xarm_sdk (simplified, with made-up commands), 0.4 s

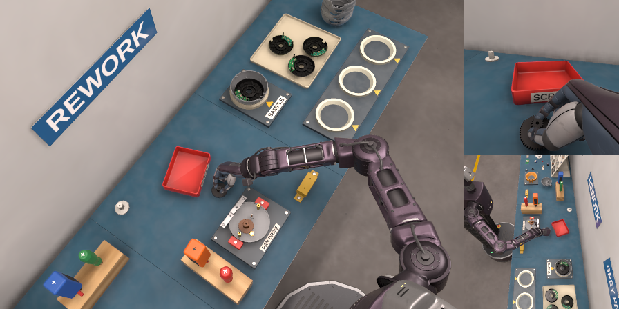R 600 -86 24, 1 62 -79, 100 -2 0, 4, tips 13 27 104, 13 49 105, 6 38 54, -8 35 48, -18 35 44. Base. Camera 254 181 1177, 31 -30 -91, -76 -65 -4
arm.set_servo_cartesian([600.3, -86.1, 24.2, -179.9, -38.2, 88.6])
arm.set_gripper_position(37)
arm.move_thumb(12.7, 27.3, 104.1)
arm.move_index(13.2, 49.1, 105.2)
arm.move_middle(5.6, 37.7, 53.7)
arm.move_ring(-8.2, 35.1, 48.3)
arm.move_little(-18.4, 35.0, 43.8)
base.move(0.0, 0.0, 0.0)

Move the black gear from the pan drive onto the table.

arm.set_servo_cartesian([600.1, -85.9, 20.0, -179.9, -38.1, 88.5])
arm.set_gripper_position(0)
arm.move_thumb(13.6, 33.9, 102.5)
arm.move_index(14.2, 42.3, 103.4)
arm.move_middle(5.6, 37.7, 53.6)
arm.move_ring(-8.2, 35.2, 48.2)
arm.move_little(-18.1, 35.1, 43.7)
